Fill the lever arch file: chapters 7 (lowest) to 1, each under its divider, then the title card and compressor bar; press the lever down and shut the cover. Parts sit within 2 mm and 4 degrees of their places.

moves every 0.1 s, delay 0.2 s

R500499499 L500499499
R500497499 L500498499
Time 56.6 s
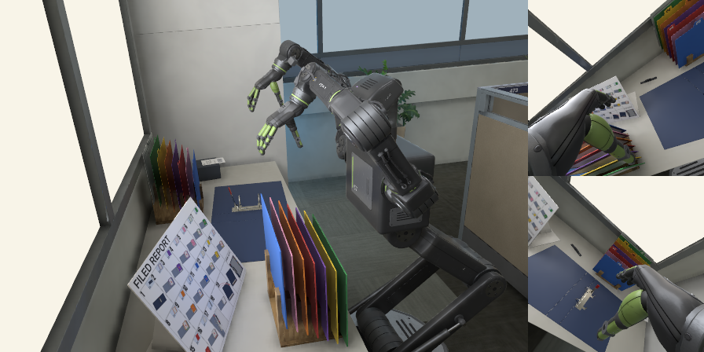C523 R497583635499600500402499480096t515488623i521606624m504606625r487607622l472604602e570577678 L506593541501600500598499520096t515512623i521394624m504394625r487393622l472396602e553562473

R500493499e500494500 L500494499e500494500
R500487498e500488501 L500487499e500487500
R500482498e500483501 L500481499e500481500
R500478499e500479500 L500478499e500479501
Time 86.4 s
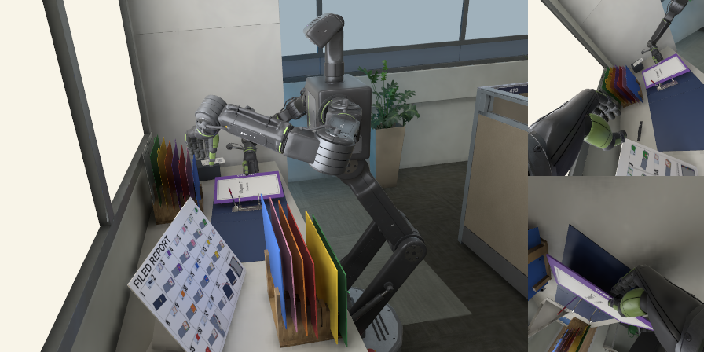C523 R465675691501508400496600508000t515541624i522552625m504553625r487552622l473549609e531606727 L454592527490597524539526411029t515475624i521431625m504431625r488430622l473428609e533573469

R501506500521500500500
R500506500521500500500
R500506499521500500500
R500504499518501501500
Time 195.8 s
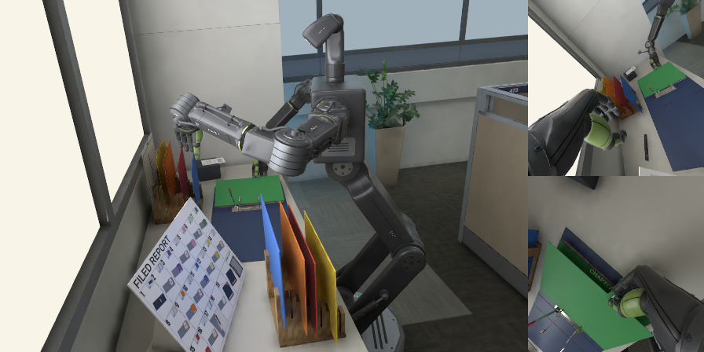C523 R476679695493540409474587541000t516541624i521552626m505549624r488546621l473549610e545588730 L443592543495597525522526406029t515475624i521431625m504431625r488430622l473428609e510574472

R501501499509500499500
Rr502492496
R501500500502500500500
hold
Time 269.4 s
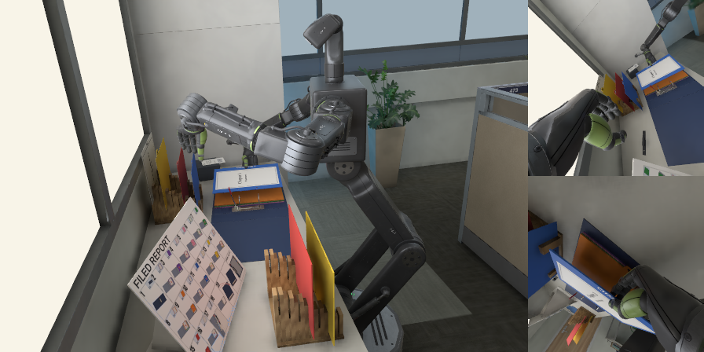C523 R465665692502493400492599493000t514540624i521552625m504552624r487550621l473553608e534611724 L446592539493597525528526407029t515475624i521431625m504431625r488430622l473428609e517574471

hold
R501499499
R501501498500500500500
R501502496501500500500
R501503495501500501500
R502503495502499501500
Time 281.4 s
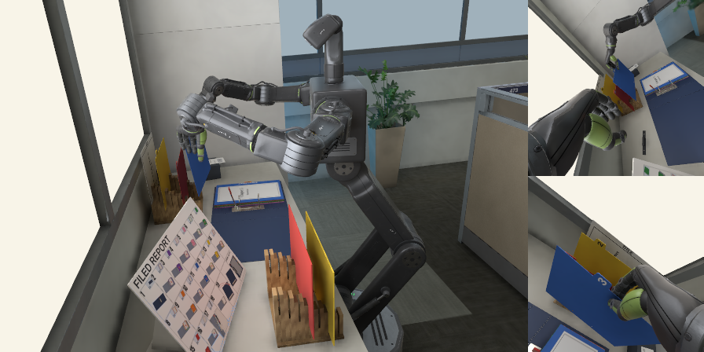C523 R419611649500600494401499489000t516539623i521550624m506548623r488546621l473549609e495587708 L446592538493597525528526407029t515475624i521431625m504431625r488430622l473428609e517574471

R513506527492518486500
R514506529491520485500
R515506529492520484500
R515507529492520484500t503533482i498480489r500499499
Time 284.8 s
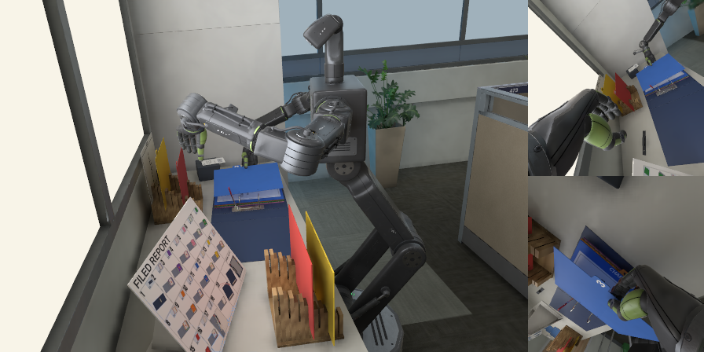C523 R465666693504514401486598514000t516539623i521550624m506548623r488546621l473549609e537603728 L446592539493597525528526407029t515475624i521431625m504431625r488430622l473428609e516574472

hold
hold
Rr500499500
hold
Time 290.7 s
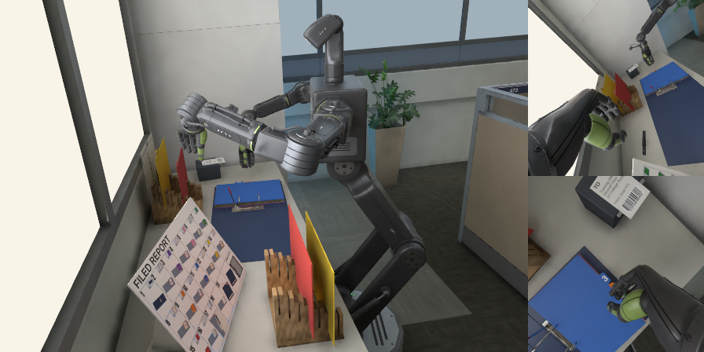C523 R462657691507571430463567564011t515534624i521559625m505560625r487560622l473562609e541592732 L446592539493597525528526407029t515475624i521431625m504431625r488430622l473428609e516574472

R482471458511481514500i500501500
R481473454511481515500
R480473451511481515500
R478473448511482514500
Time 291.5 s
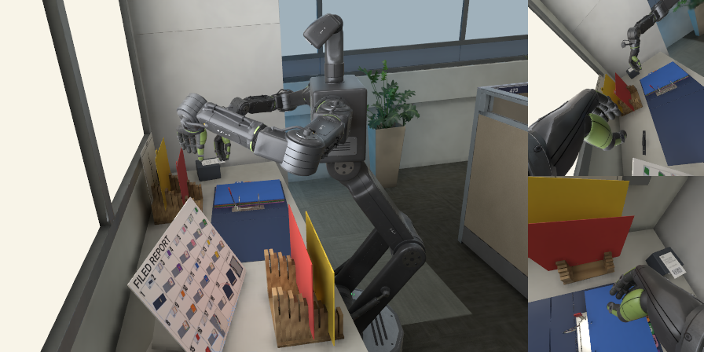C523 R444636654503592461414523546012t515533625i521560625m504560625r487560622l472563609e513599719 L446592538493597525528526407029t515475624i521431625m504431625r488430622l473428609e517574472

R481477448511482514500e460498464
R483479449512481515500e465495465
R486481451512481515500e469493466
R488483453511482514500e473492467
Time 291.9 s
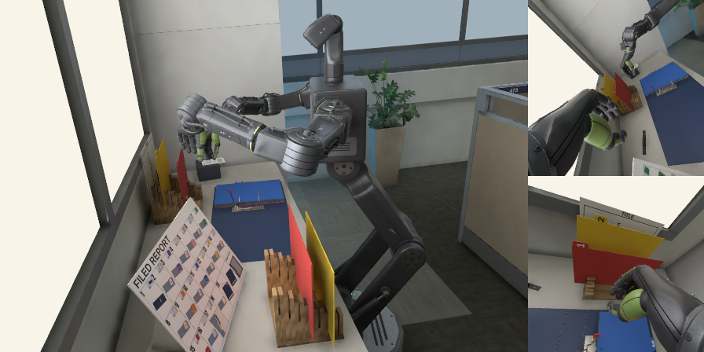C523 R434627631492597478402497522012t515533625i521560625m504560625r487560622l472563609e495598705 L446592538493597525528526407029t515475624i521431625m504431625r488430622l473428609e517574471

R489484455511482513500
R490486460510484512500
R492489467509486511500
R495491477506490508500
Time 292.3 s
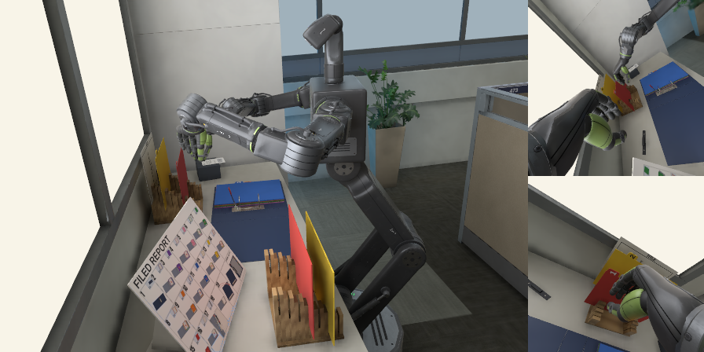C523 R427620610476597492404475491012t515533625i521560625m504560625r487560622l472563609e485595691 L446592538493597525528526407029t515475624i521431625m504431625r488430622l473428609e517574471

R498494486504494505500
R500496494501497503500
hold
R501499501
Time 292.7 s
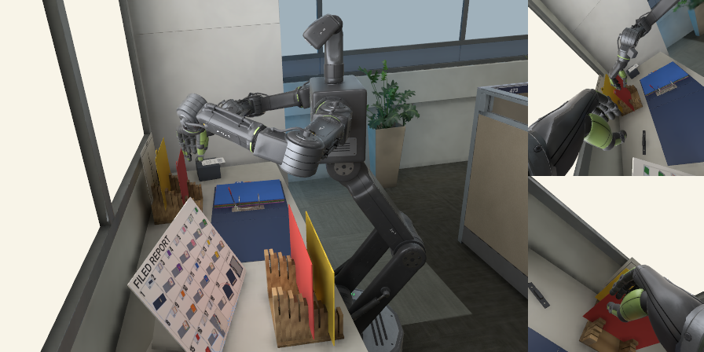C523 R425618605470595495407470481012t515533625i521560625m504560625r487560622l472563609e482593686 L446592538493597525528526407029t515475624i521431625m504431625r488430622l473428609e517574471

R501499501500500500500
hold
B498503500
B494507499
B490512499
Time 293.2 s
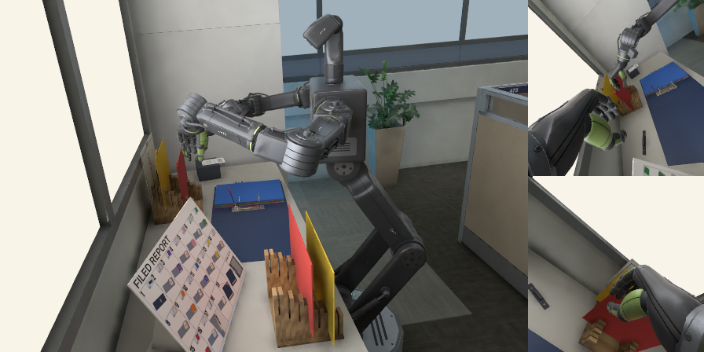C523 R425618605470595495407470481012t515533625i521560625m504560625r487560622l472563609e482593685 L446592538493597525528526407029t515475624i521431625m504431625r488430622l473428609e517574471

B485517498
B481522498
B477527497
B474532497
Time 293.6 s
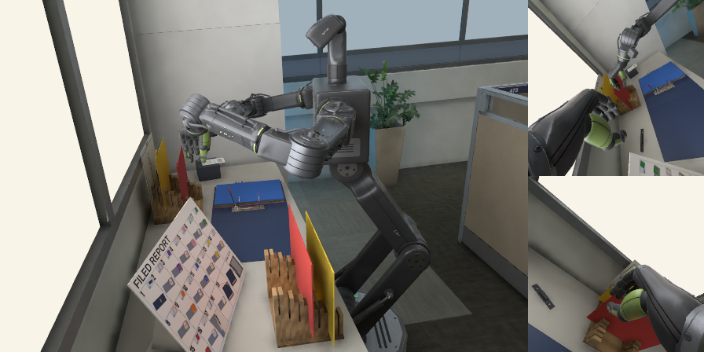C523 R430618600470595495406470481012t515533625i521560625m504560625r487560622l472563609e488593678 L450592533493597525527526407029t515475624i521431625m504431625r488430622l473428609e522574464

B471536497
B467539497
B464542496
R502499500 B462546495
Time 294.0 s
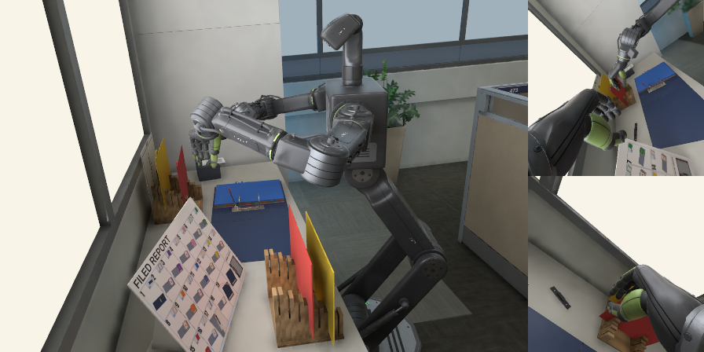C523 R441618586470595495406470482012t515533625i521560625m504560625r487560622l472563609e500593663 L460592519493597525527526407029t515475624i521431625m504431625r488430622l473428609e532574448

B460549495
B457551495
B455553495
B454555495
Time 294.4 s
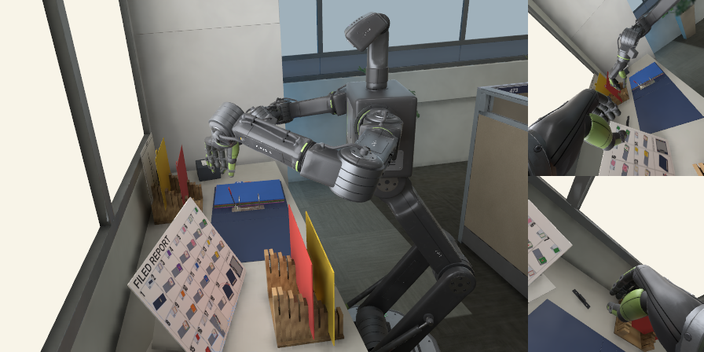C523 R456618566470595496406470484012t515533625i521560625m504560625r487560622l472563609e517593642 L475592499494597525525526407029t515475624i521431625m504431625r488430622l473428609e546574427

B454556495
B453556495
B453556495
B453556495
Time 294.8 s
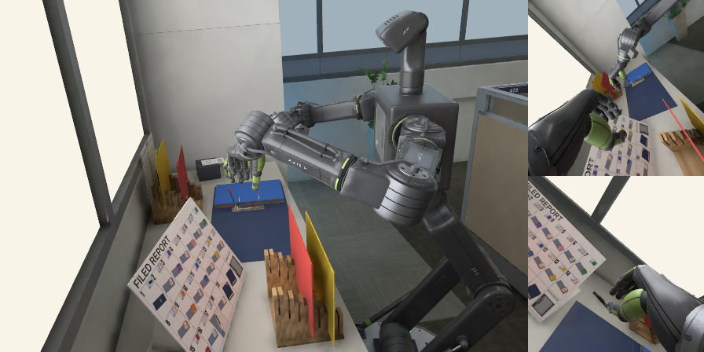C523 R474618542470595496406470485012t515533625i521560625m504560625r487560622l472563609e536593617 L492592475494597525524526406029t515475624i521431625m504431625r488430622l473428609e562574402

B454556495
B455554495
B456552495
B458550495
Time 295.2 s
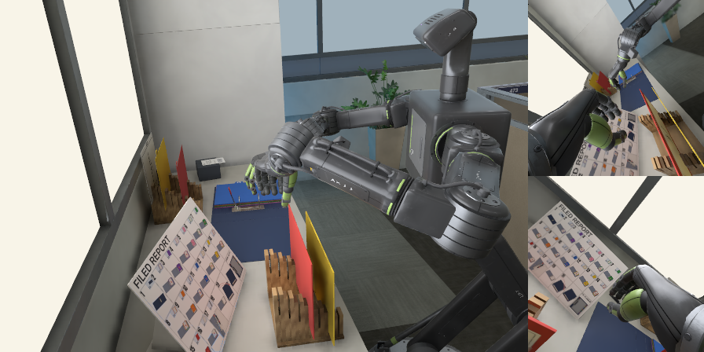C523 R494618515470595497406470487012t515533625i521560625m504560625r487560622l472563609e555593593 L510592447495597525522526406029t515475624i521431625m504431625r488430622l473428609e577574377

B461548495
B463545496
B466541496
B468537496
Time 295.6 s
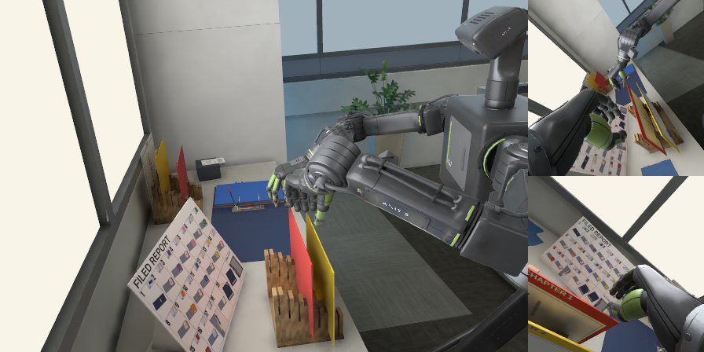C523 R507618496470595497405470488012t515533625i521560625m504560625r487560622l472563609e571593571 L523592429495597526521526406029t515475624i521431625m504431625r488430622l473428609e589574355

B472533497
B476529498
B480524498
B483520498
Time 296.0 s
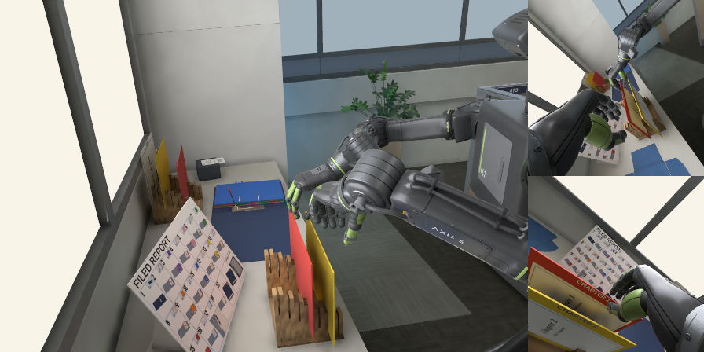C523 R518618481470595497405470489012t515533625i521560625m504560625r487560622l472563609e582593555 L533592413495597526520526406029t515475624i521431625m504431625r488430622l473428609e598574339

B487515498
B492510499
hold
hold
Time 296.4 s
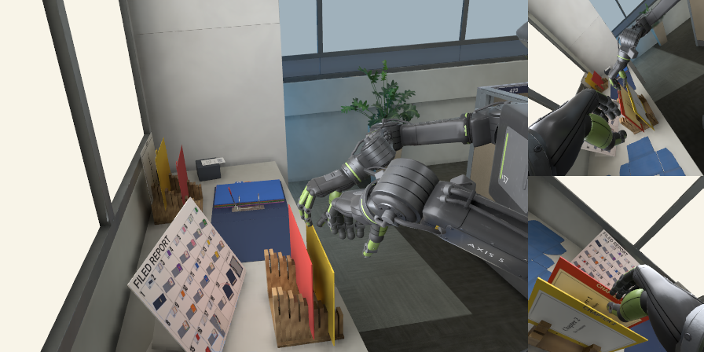C523 R524618472470595498405470489012t515533625i521560625m504560625r487560622l472563609e587593548 L538592404495597526519526405029t515475624i521431625m504431625r488430622l473428609e602574332

hold
hold
hold
hold
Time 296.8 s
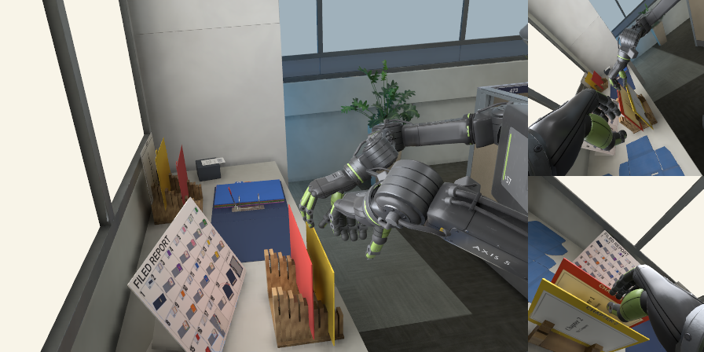C523 R523618473470595497405470490012t515533625i521560625m504560625r487560622l472563609e587593548 L538592405495597525519526405029t515475624i521431625m504431625r488430622l473428609e603574331

hold
hold
hold
hold
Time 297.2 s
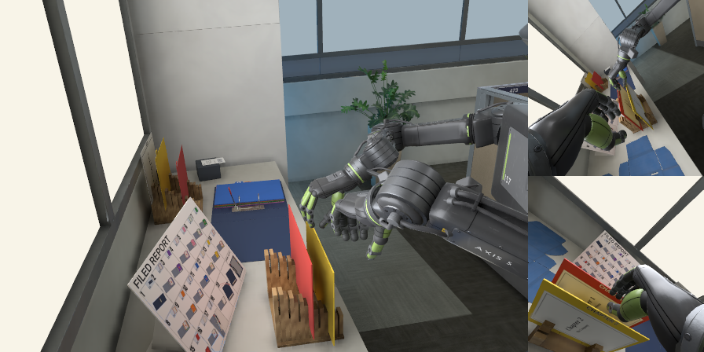C523 R524618472470595498405470489012t515533625i521560625m504560625r487560622l472563609e587593548 L538592404495597526519526405029t515475624i521431625m504431625r488430622l473428609e603574331

R501507505
R500515508
R500519510499499501500
R499518510
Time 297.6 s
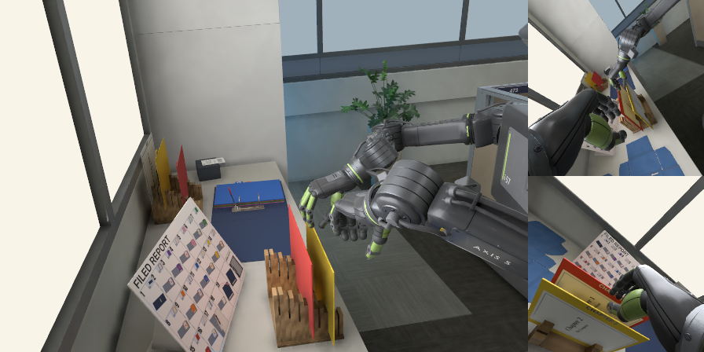C523 R524620473470595498405470489012t515533625i521560625m504560625r487560622l472563609e588595549 L538592404495597526519526405029t515475624i521431625m504431625r488430622l473428609e603574331

R500515506
R501513502
R501512501
R501512500
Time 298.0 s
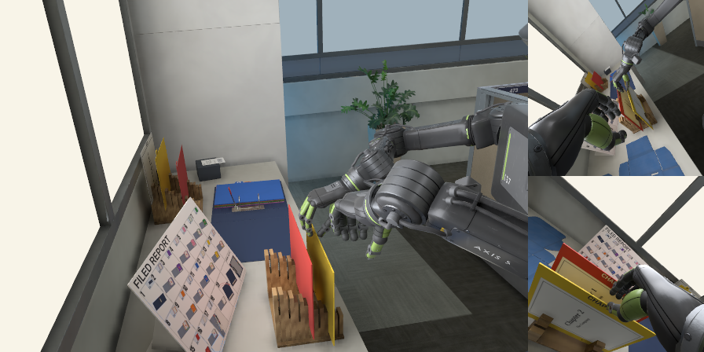C523 R523629476469595497406469489012t515533625i521560625m504560625r487560622l472563609e591600551 L538592404495597525519526405029t515475624i521431625m504431625r488430622l473428609e603574331

R501511501
R502510501t500506500i500495500m500495500r500494500l500496500
Rt500501500
R501501501i500495500m500495500r500494500l500496500
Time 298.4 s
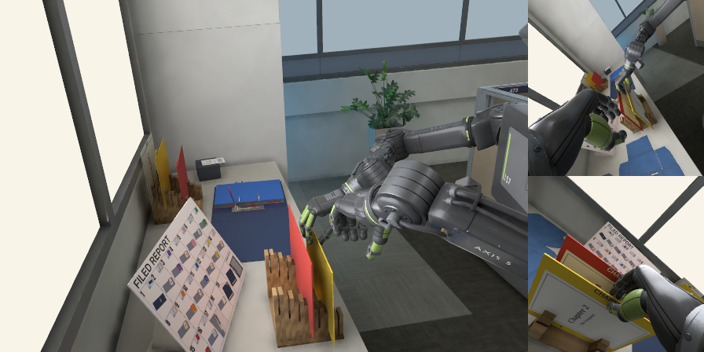C523 R523633476469595497406469489012t515533625i521560625m504560625r487560622l472563609e592603551 L538592404495597526519526405029t515475624i521431625m504431625r488430622l473428609e603574331

Ri500494500m500495500r500495500l500496500
Ri500495500m500495500l500496500
Rt501505499i500498499m500500499r500496500l500494500
Rt502519494i499493496m500498498
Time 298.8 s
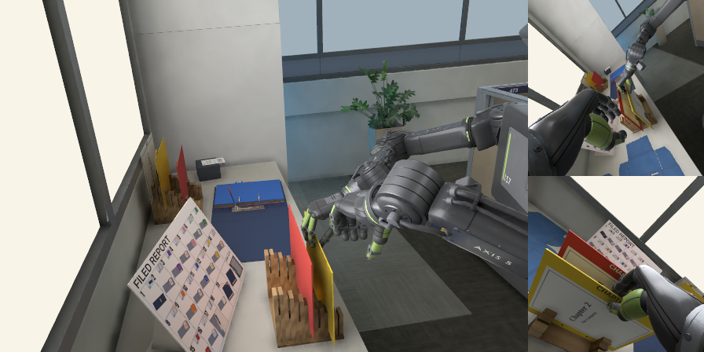C523 R523634476469595497406469489004t515534625i521553626m504553625r487552622l472556609e592603551 L538592404495597526519526405029t515475624i521431625m504431625r488430622l473428609e603574331

Rt504533485i498487492m501495496l501499500
Rt506540477i498482490m501491495r501494497l502497499
Rt506538479l502496499
Ri501481490r502491496
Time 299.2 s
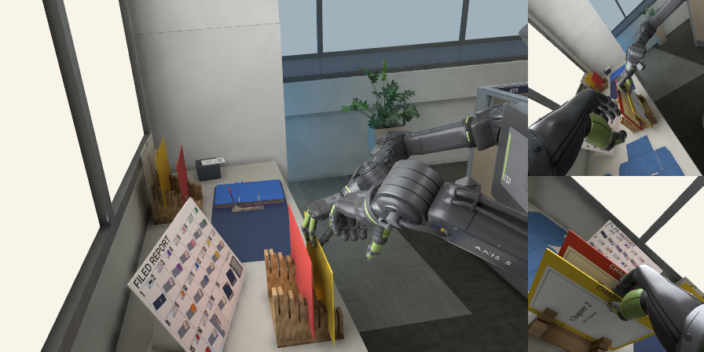C523 R523635476469595497406469488000t515538624i518551624m504552624r487552623l472555610e592603551 L538592404495597526519526405029t515475624i521431625m504431625r488430622l473428609e603574331

Ri499481490m500492496l501496499
hold
R500495501l501496499e498495500
R500490501500501500500
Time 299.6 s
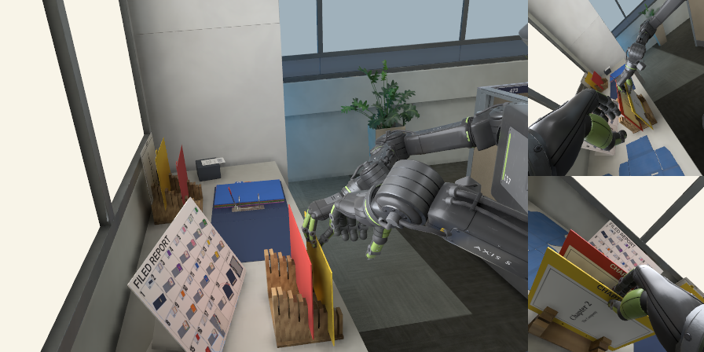C523 R523635476470595497406469488000t515538624i520551624m504551624r487551623l472554610e592603551 L538592404495597526519526405029t515475624i521431625m504431625r488430622l473428609e603574331

R500482501500500498500
R500473501501498495500
R499463502502497492500
R498458503503497489500
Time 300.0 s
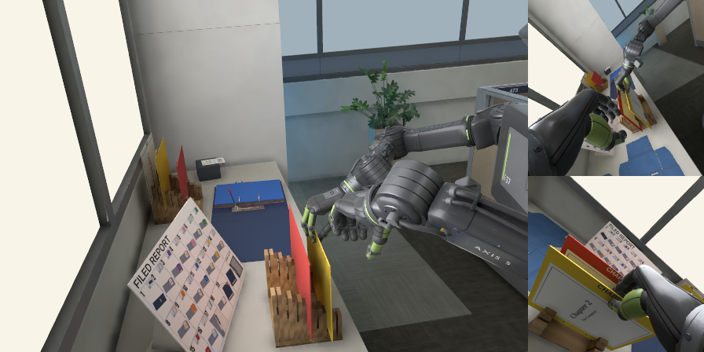C523 R523626476475597497404475485000t515539623i520551624m504551623r488550622l472553609e590597551 L538592404495597526519526405029t515475624i521431625m504431625r488430622l473428609e603574331

R499458507503500486500
R502462513503504483500e490465490
R508472523502508482500t504536480i499479489r500497498l500499500
R513483533500512482500
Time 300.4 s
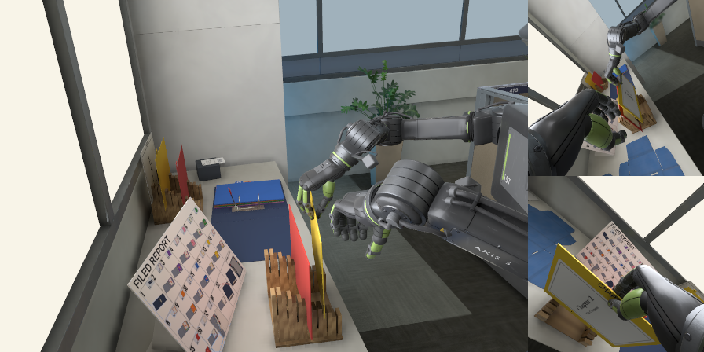C523 R523611479494600501401494485000t516539623i520552624m504550623r488546621l473551609e586584548 L538592404495597526519526405029t515475624i521431625m504431625r488430622l473428609e603574331

R520495544496516483500
R525503551493518485500
R529510555491519486500
R531513557490520486500e534511540
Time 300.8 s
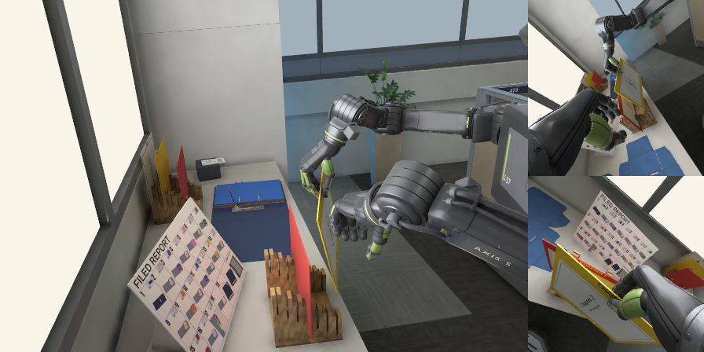C523 R532608496518598493402518506000t516539623i521552624m504550623r487547621l473550609e591581556 L538592404495597526519526405029t515475624i521431625m504431625r488430622l473428609e603574331

R532514558490520486500e538508539
R532513557489520486500
R533515557489520485500
R533514558489519486500t502536480r501498500l500499500
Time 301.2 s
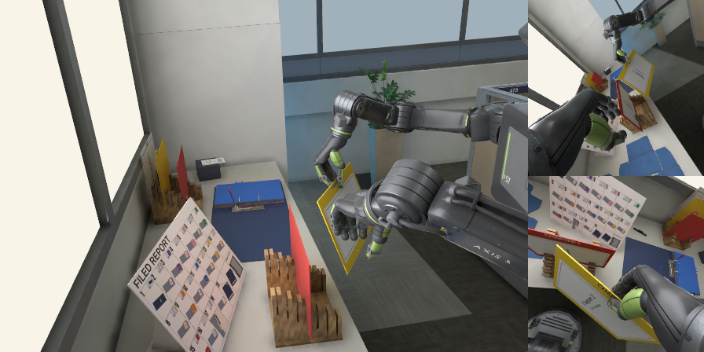C523 R548615522533588467415543531000t516539624i521552624m504550623r487547620l473550609e608586573 L538592404495597526519526405029t515475624i521431625m504431625r488430622l473428609e603574331

R533514558489519486500
R533514558489520486500
R533514557490520486500r500499499
R533514555490519486500
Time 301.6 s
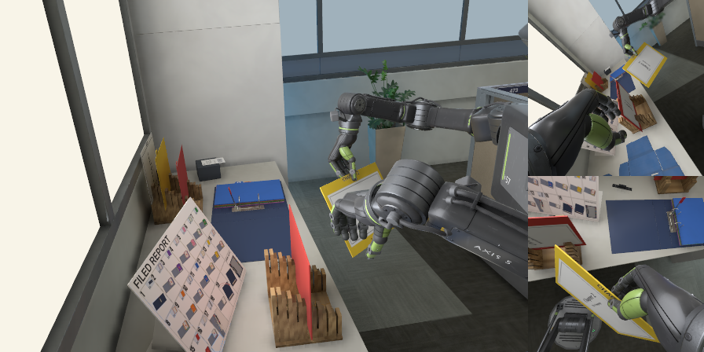C523 R561620542536575445435562543000t516539624i521551624m504550623r488547621l473549609e629588585 L538592404495597526519526405029t515475624i521431625m504431625r488430622l473428609e603574331

R530513549490517488500
R526510542492514490500m501495497r501497499l500501500
R519507530495510492500
R513504519497506495500
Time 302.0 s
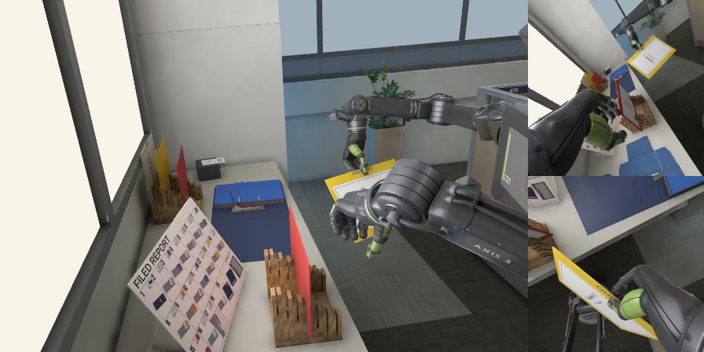C523 R574626565531559425461579546000t516539624i521551624m504550623r488548621l473549609e645586589 L538592405495597525519526405029t515475624i521431625m504431625r488430622l473428609e603574331

R507501508498503497500
R502499502
hold
hold
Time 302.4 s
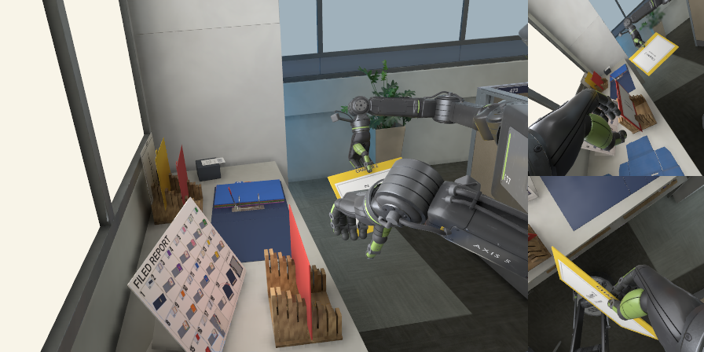C523 R577627568530555422465582545000t516539624i521551624m505550623r488548621l473550609e647585589 L538592405495597525519526405029t515475624i521431625m504431625r488430622l473428609e603574331

hold
hold
hold
R501498498
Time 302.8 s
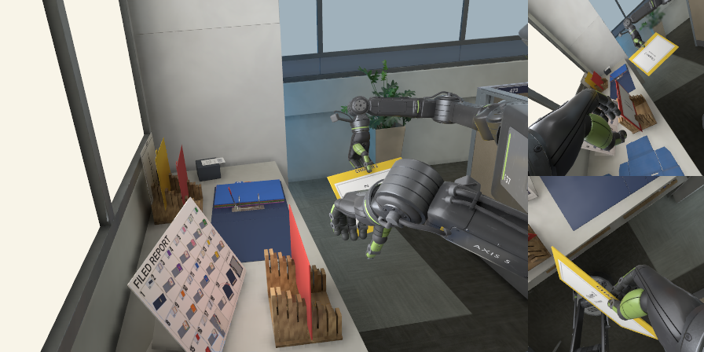C523 R576627568530556423465582546000t516539624i521551624m505550623r488548621l473550609e647585589 L538592405495597525519526405029t515475624i521431625m504431625r488430622l473428609e603574331

hold
hold
hold
B501499500
B504496501
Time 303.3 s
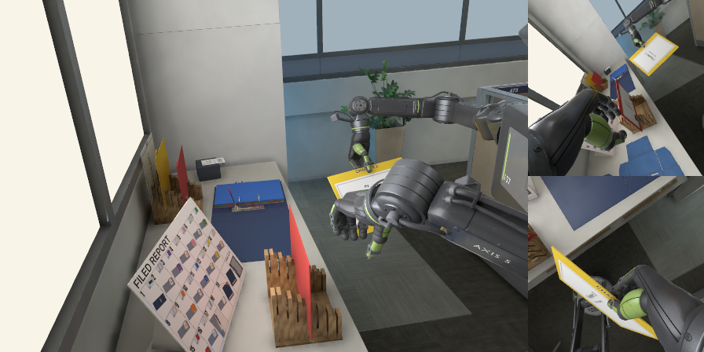C523 R576626568530556423465582546000t516539624i521551624m505550623r488548621l473550609e647585589 L538592404495597525519526405029t515475624i521431625m504431625r488430622l473428609e603574331

B508491501
B513485502
B517480502
B521475503
